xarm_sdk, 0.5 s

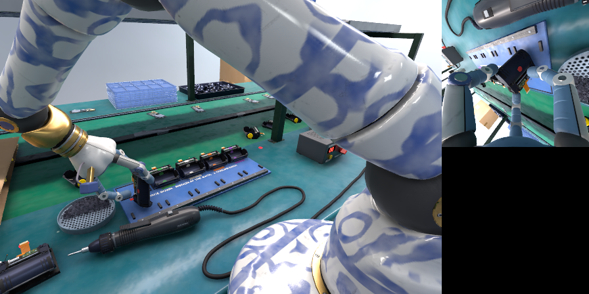R 514 145 81, -3 -62 -78, 80 46 -40, 60, tips 0 -42 147, 27 16 145, -33 22 147. Base. Camera 41 283 399, 69 -57 -44, -63 -78 3
arm.set_servo_cartesian([514.2, 145.1, 81.0, -153.1, 28.9, 133.6])
arm.set_gripper_position(356)
arm.move_thumb(0.0, -41.7, 146.6)
arm.move_index(27.4, 15.7, 145.2)
arm.move_middle(-33.5, 21.9, 146.7)
base.move(0.0, 0.0, 0.0)

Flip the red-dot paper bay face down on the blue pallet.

arm.set_servo_cartesian([549.6, 138.3, 86.8, -167.4, 14.4, 121.3])
arm.set_gripper_position(266)
arm.move_thumb(0.0, -35.6, 145.6)
arm.move_index(28.0, 16.3, 145.2)
arm.move_middle(-28.5, 12.9, 144.7)
base.move(0.1, 0.0, 0.0)
